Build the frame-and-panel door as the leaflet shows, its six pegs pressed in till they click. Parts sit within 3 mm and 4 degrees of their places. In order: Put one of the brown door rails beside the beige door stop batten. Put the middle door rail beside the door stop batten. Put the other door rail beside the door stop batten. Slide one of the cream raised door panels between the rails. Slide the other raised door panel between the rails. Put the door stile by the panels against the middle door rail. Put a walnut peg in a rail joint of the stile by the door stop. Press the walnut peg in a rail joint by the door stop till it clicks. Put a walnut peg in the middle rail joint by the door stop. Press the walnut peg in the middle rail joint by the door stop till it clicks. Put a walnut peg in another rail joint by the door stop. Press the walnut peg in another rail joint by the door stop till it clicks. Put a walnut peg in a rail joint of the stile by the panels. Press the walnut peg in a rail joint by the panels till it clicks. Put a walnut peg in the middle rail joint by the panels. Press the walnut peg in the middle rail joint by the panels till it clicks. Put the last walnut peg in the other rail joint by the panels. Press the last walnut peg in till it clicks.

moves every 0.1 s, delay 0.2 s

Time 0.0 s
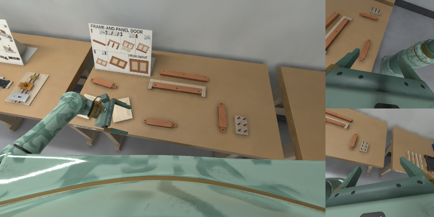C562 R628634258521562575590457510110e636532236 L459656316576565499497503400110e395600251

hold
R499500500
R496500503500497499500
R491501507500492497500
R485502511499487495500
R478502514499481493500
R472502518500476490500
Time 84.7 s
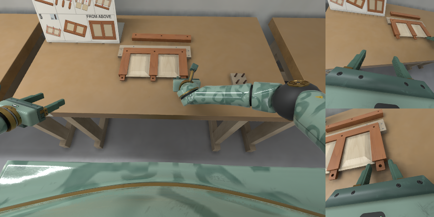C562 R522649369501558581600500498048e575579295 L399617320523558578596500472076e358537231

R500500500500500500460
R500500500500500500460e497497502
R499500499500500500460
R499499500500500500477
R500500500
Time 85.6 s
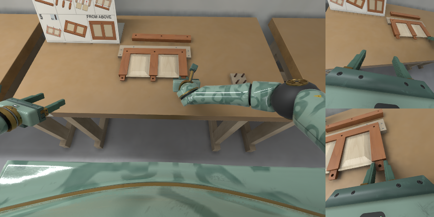C562 R522650369502558581600500498040e574578295 L399618320523558579596500472076e358537231

R500499500
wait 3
R501486498 L516507514500497500472
R501473496 L532514529500495500500
R502469497 L541518537499494500500
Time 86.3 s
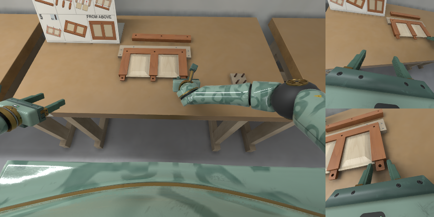C562 R522648369501558581600500498040e576578296 L400619322522557579596500473071e358539235

R505473497 L539517537499494501500e515521564
R513474491500499500500 L539517535500494501500e522521564
R523477483500498500500 L539516535500494500500
R534482477500497500500 L541517535499493500500
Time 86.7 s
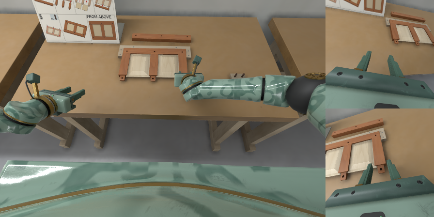C562 R524636366501559581600500499040e584573296 L417626338515558580598500482048e364547261

R539487474500496500500 L540517536499493500500
R542490472500496500500 L539517536500494500500
R543492470500496500500 L538517535500494500500
R543492470501496500500 L536516533500494500500
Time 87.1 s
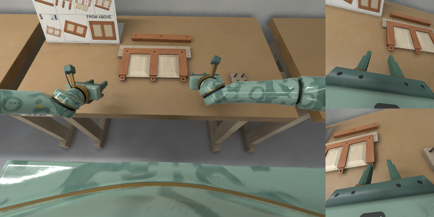C562 R539630356497559581600500504040e602567288 L433634353508558581600500491048e378557282

R543492470501496500500e540479467 L533514530500495500500e541515530
R543492470500495500500 L523509521500497500500e529508520
R543492470500495500500 L511504510500498500500
R542491470500496500500 L502501503
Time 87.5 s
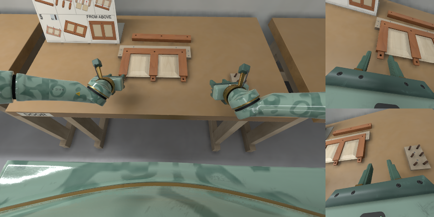C562 R557626344492558581599500510040e619558274 L446639365502559581600500497048e394564294

R542491470500496500500 L500500500500500500500
R542491471500496500500
R542492471500496500500
R542492471501496500500
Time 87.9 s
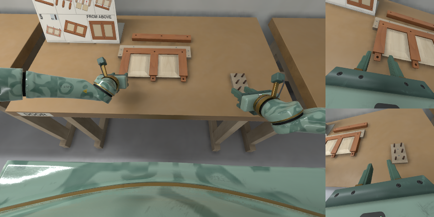C562 R574622332487558581599500516040e631549254 L447640366502559581600500498048e395564295

R542492471501496500500
R541492471500496500500
R537492475500496500500
R523495484
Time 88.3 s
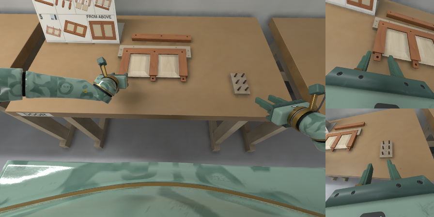C562 R592619320482557580598500522040e635540233 L447640366502559581600500498048e395564295

hold
hold
hold
R500500500
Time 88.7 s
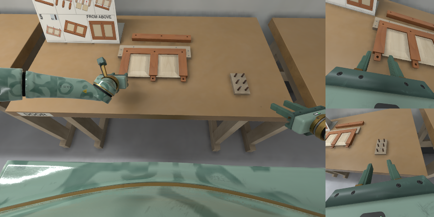C562 R598618316481557580597500524040e635536227 L447640366502559581600500498048e395564295

hold
hold
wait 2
L499509505
L499518509500499500500
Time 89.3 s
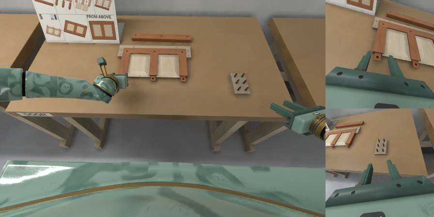C562 R598618316481557580597500524040e635537227 L447640366502559581600500498048e395564294

L499523510
L499521507
L499514503
hold
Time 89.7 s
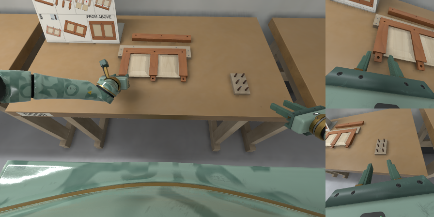C562 R598618316481557580597500524040e635537227 L446647370501559581600500499048e400569295

hold
hold
L500499500500500500460
L500499500500500500460
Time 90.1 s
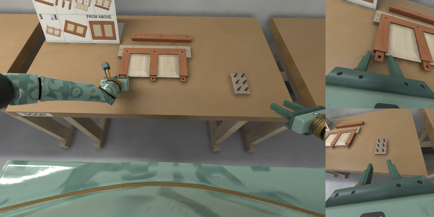C562 R598618316481557580597500524040e635537227 L446649370501559581600500499048e401570295

L500500500500500500460
hold
hold
hold
L500500500500500500517
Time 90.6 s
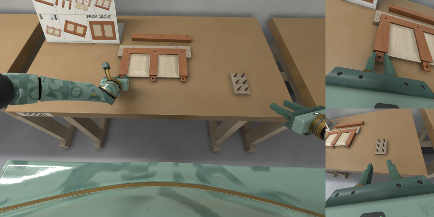C562 R598618316481557580597500524040e635537227 L446649370501559581600500499023e401570295

hold
hold
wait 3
R494507504500493500529 L500486497
R488515508499486500500 L500473496
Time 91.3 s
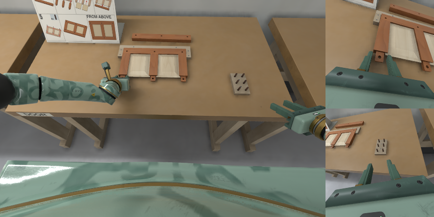C562 R598618316481557580597500524040e635537227 L446649370501559581600500499040e401570295

R487517509499484500500 L498470496
R489515507499485500500 L497475497
R490514506499486499500 L494477495500501500500
R490514506499487499500 L489480489500502500500
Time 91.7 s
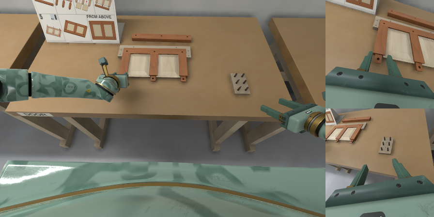C562 R593623319467558575591500541069e635540234 L446640369501559581600500499040e395564295

R490514506499487499500 L484482484500503500500
R490513506499487499500 L478484478500503500500e472485482
R490513506499487499500 L471486472501504500500e467482475
R491511505499489500500 L466488466501506500500e463482467
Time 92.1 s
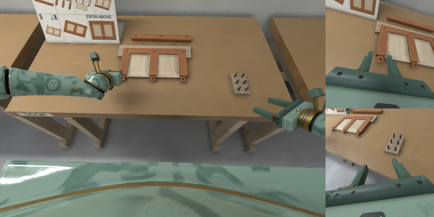C562 R589629321454559566582499557069e634543242 L441632364503559581600500496040e385558290

R495506502499494500500 L465488464500506500500
L464488463500506500500
L464488464501506500500
L464489464500506500500
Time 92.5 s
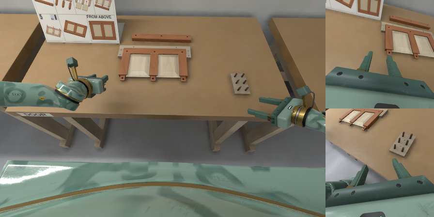C562 R587633323446560559574500567069e633544249 L428627350509558581599500488040e371550274

L465489464500506500500
L464489464500506499500
L464489464501506499500
L467489467501505500500
